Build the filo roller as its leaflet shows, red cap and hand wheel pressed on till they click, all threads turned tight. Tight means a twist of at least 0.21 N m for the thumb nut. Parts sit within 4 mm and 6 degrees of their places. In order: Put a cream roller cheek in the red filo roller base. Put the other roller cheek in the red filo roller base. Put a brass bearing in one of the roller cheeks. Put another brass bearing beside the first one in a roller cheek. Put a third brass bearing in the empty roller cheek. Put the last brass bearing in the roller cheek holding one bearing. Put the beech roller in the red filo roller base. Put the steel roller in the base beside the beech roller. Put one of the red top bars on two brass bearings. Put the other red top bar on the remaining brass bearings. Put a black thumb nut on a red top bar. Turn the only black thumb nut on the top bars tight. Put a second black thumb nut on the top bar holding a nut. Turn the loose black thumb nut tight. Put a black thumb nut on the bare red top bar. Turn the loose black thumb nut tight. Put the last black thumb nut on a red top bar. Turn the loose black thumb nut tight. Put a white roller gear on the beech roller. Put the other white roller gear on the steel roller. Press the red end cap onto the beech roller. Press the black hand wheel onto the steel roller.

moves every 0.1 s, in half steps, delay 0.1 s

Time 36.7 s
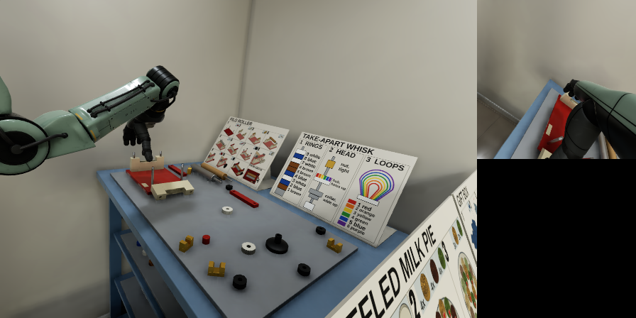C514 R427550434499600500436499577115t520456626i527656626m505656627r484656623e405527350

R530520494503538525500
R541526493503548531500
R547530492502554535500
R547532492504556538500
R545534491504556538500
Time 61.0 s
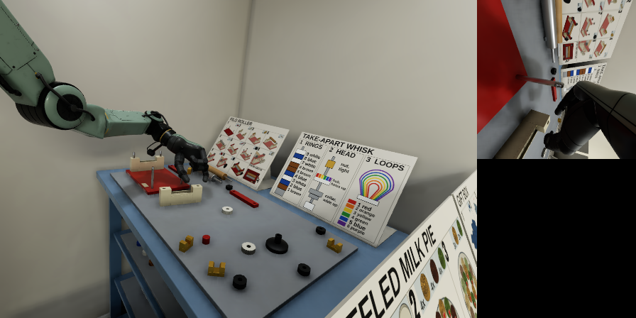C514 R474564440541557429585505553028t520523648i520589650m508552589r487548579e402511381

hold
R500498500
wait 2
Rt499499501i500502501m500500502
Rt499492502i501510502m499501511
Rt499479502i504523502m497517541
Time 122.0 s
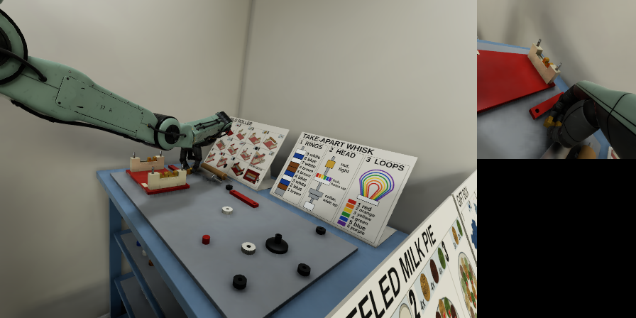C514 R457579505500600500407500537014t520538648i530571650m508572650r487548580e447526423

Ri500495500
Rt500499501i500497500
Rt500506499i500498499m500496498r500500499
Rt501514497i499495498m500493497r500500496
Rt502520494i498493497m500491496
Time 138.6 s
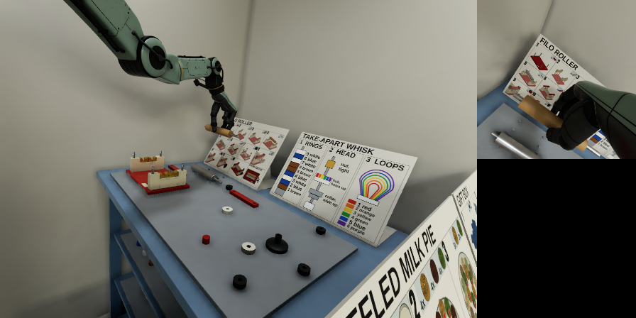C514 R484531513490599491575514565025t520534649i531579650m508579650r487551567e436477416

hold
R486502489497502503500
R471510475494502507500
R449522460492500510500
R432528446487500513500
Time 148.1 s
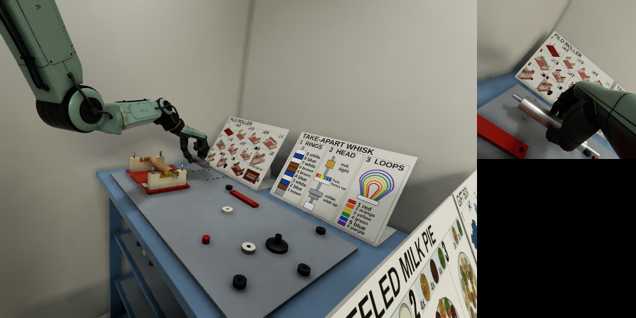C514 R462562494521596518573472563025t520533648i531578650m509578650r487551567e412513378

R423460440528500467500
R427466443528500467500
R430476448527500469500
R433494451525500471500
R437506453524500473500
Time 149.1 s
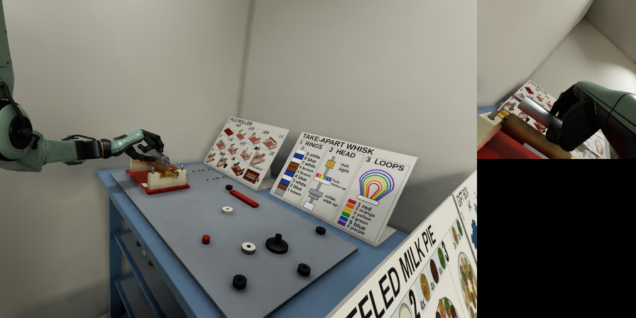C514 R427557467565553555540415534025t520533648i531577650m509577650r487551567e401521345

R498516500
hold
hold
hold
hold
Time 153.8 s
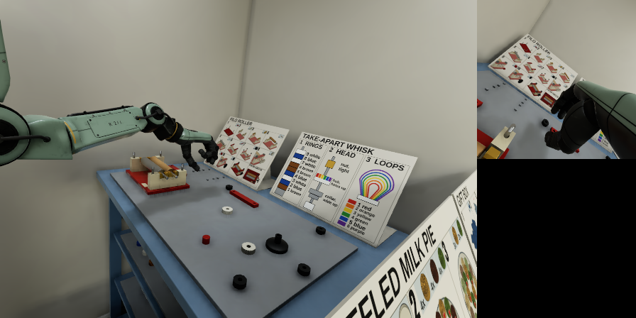C514 R480557455530592526569460560039t520527648i530586650m508585650r487548579e403521341

R613534488478502526500
R615534488478500526500
R609534489478500524500
R598528491479500520500
R571520493484500515500
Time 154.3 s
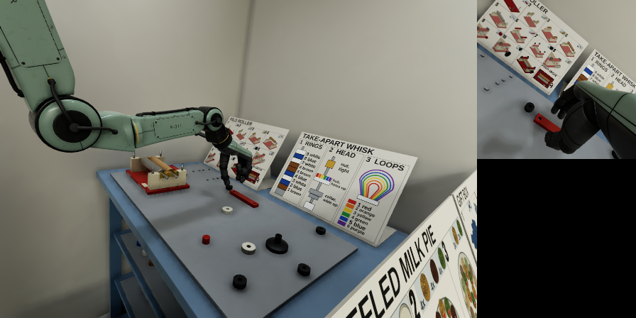C514 R509567451507600506575491566039t520527648i530586650m508585650r487548579e423516361

R544512495490502510500
R519506496
hold
R500500498
R500500500
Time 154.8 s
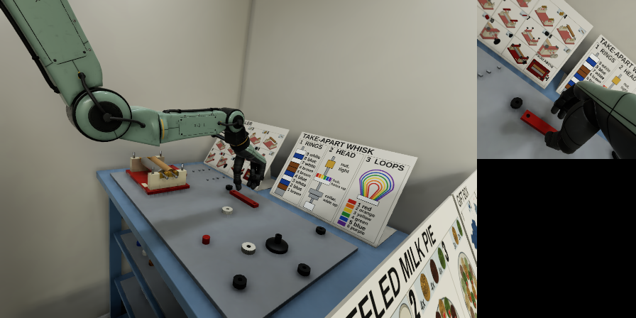C514 R517569450500600500576500565039t520527648i530586650m508585650r487548579e434511368

hold
hold
hold
R500500502
hold
hold
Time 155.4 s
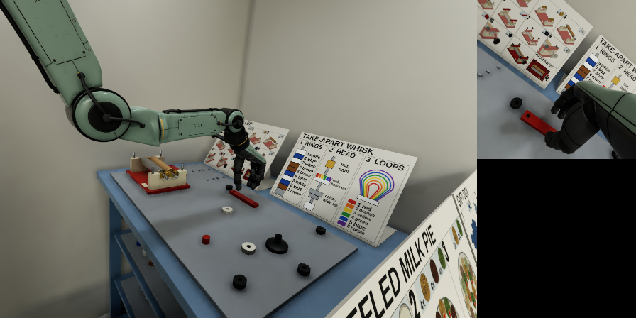C514 R518569450500600500576500565039t520527648i530586650m508585650r487548579e434511368

hold
R500512498t500501500i500499500
R500526498
R500536500
R500538500
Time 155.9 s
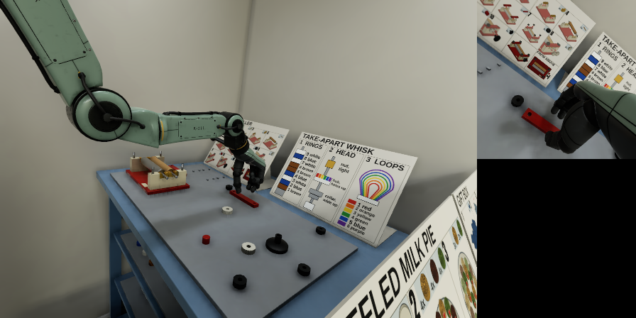C514 R518573450500600500576500565038t520528648i530585650m508585650r487548579e435511368

R500534500
R500526500
R498514500
hold
hold
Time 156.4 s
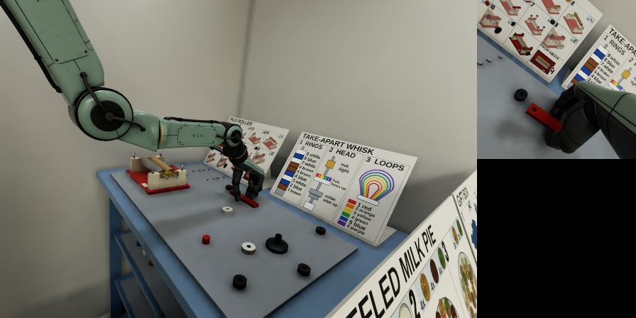C514 R518580450500600500576500565038t520528648i530585650m508585650r487548579e435511369

hold
Ri500498500m500498500
Rt500504501i500495500m500495500
Rm500495500
Rt500504500i500494500m500495500
Rt500506500i500495500m500495500
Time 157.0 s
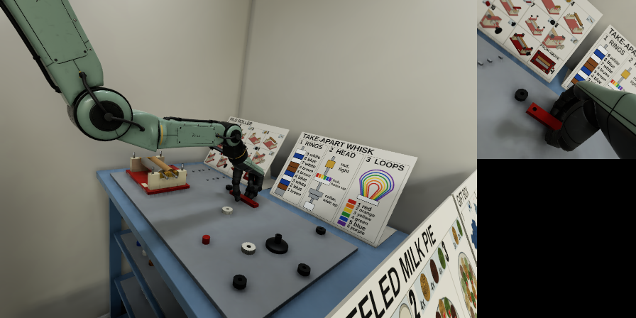C514 R517580450500600500576500565031t520530649i530580650m508580650r487548579e435511369

Rt500507500i500495500m500495500
Ri500494500m500494500
Rt500508499i500494500m500494500
R502504500t500505499i500497500m500494500
Rt500511497i500497498m500497498
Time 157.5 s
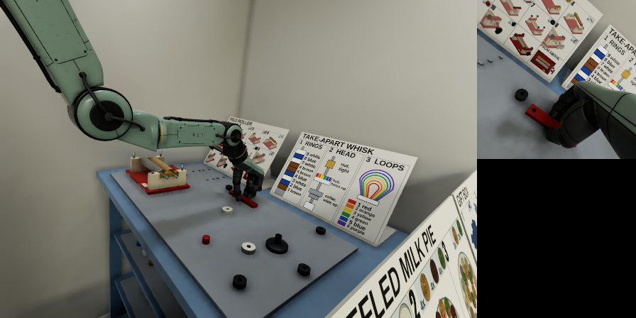C514 R517580450500600500576500565021t520533650i531573651m508573651r487548579e435511369

Rt501518495i499494497m500495496r500500497
Rt502524493i499491497m500493496r500500496
Rm499491496
Rr500500497
Rt502521494m499491496r500500497
Rr500500497
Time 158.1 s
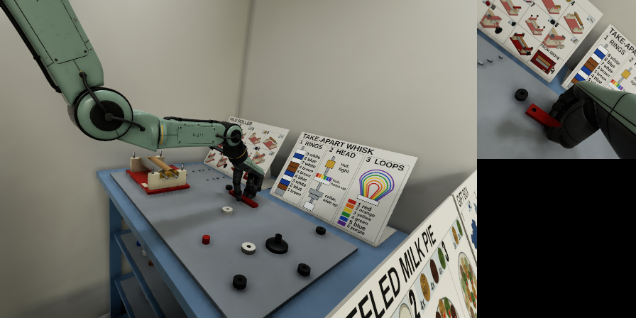C514 R517580450500600500576500565019t520536649i531573650m508574650r487548575e435511369

Rr500501497
R502500500r500501497
R502484500
R498462502500498500500i498490497r500501497
R477442509500490500500
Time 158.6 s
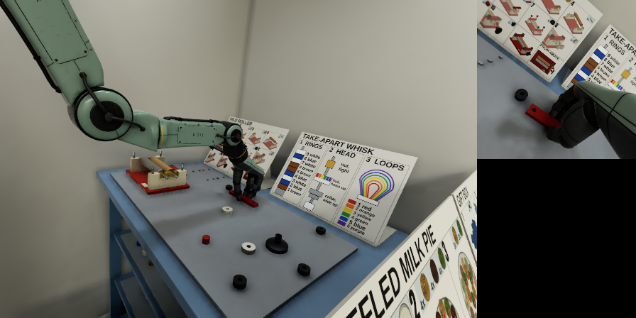C514 R518579450500600500576500565019t520536649i531573650m508574650r487549570e435511369

R453434518500480500500
R424442530500466500500r500502499
R401454540500456500500
R392460544500454502500
R390460543500452502500
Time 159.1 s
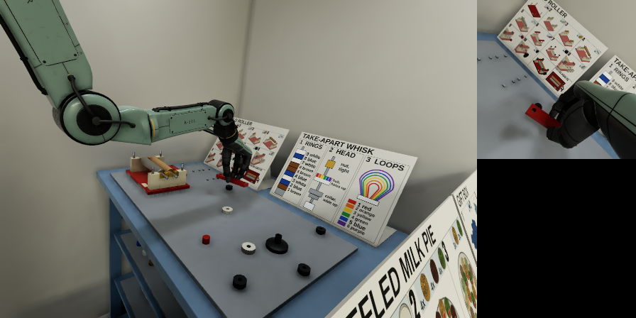C514 R499563457501600500555499584019t520536649i531573650m508574650r487552568e427514366

R390460543500452502500
R390460543500452502500
R388468545500450502500
R385478547499450504500
R383486546501450504500
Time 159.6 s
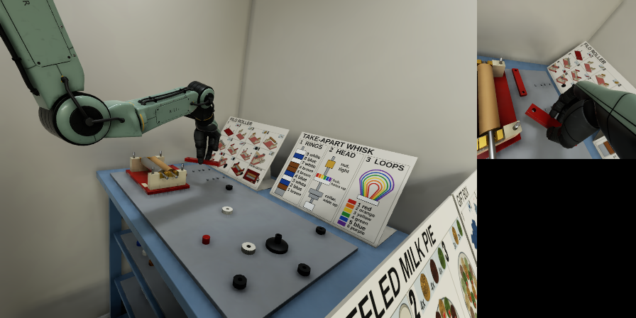C514 R472554467502600500517500599019t520536649i531573650m508574650r487552568e423515368

R383490546502448502500
R383492546500448502500
R383492546500450502500
R383494546500450502500
R385494547502450502500
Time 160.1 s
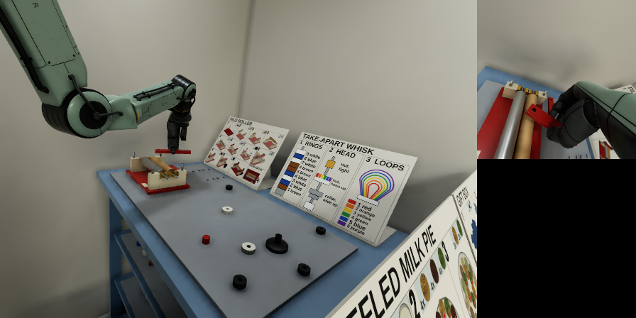C514 R440551480501600499469501595019t520536649i531573650m508574650r487552568e419513376

R392496544501452504500
R406502537500458502500
R440516524500474502500
R471526510502488502500
R491520502
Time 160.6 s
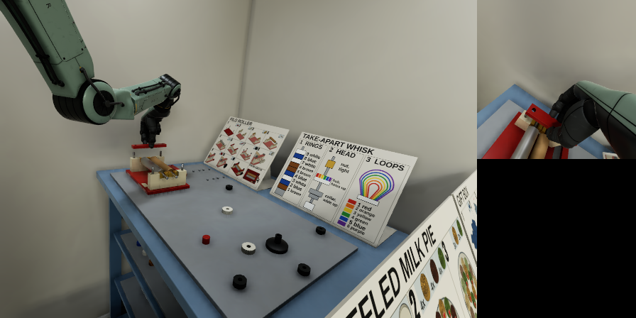C514 R414553490501600499435501576019t520536649i531573650m508574650r487552568e416507388

hold
hold
hold
R502504500501502504500
R504512499503502507500
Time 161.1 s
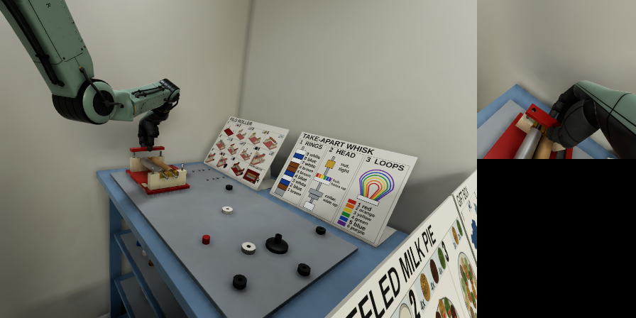C514 R413555490500600500434500575019t520536649i531573650m508574650r487552568e416508388

R504518499
R502524498
R498526500
R498526500
R500516500
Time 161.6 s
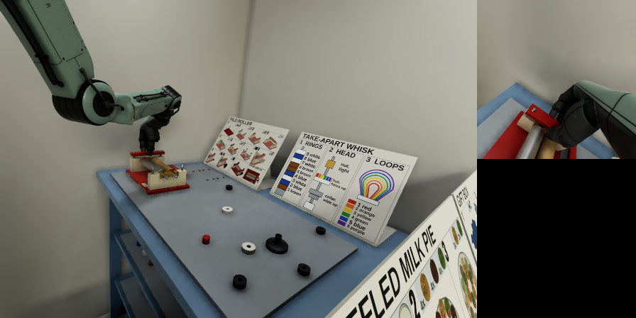C514 R414560490497600501435497576019t519536649i531573650m508574650r487552568e416508387

hold
hold
hold
hold
Rt503520494i498489496
hold
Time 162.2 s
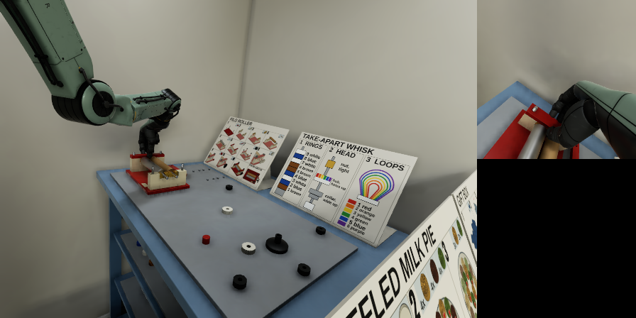C514 R414562490497600501435497576019t520536649i531573650m508574650r487552568e416508387

hold
R500500500
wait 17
Rt502519495m500492497
Rt501509498i499495499m500496499
Rt500499500i500501500m499500500
Rm500501500
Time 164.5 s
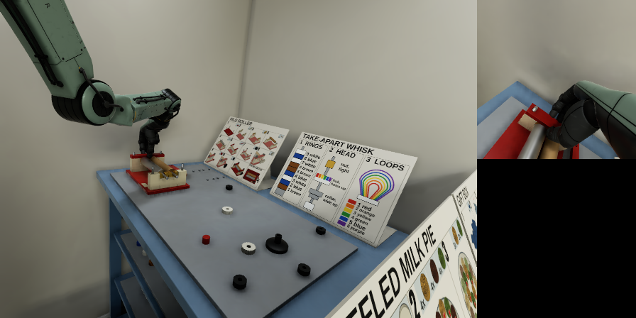C514 R414562490497600501435497576019t520536649i531573650m508574650r487552568e416508387

hold
Rt500499500i500501500m500501500
Ri500501500m500501500
Rt500495500i500506500m500506500r500499501
Rt500493500i500507500m500507500r500498506
Rt499493500
Rt499495499r500499507
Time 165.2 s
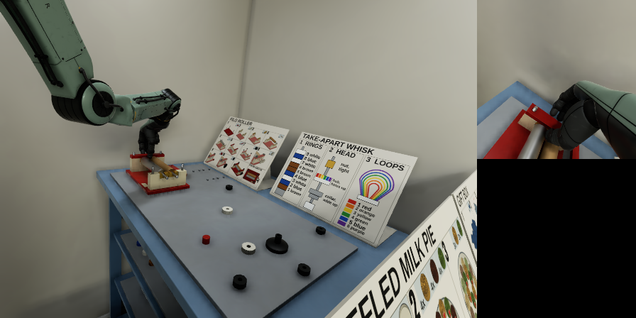C514 R414562490497600501435497576031t520530649i531580650m508580650r487551569e416508387

Rr500499506
Rt499499499r500499505
Rt500502500r500499503
hold
R500488500t500503501r500500501
